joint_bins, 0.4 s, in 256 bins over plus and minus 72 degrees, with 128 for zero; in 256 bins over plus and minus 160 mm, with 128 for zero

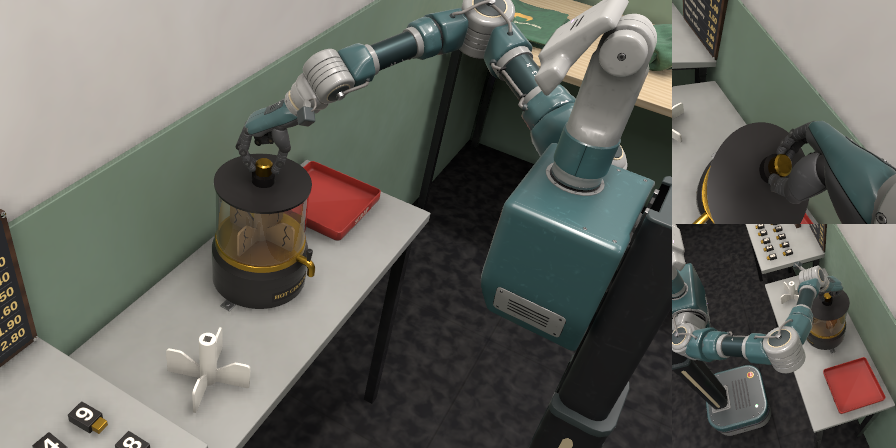R joints 111 33 -111 101 -102 51 -128, 590 -10 293, -2 0 -100, 92 40 -1, 28, tips 18 25 124, 24 68 125, 6 69 125, -9 41 57, -22 40 53. Torso joints 712. Base. Camera -40 868 1054, 36 -68 -64, -84 -53 10

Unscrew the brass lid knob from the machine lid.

130 106 126 119 125 173 205 75 128 128 128 128 128 128 128 128 128 128 128 128 128 128 128 128 128 128 128
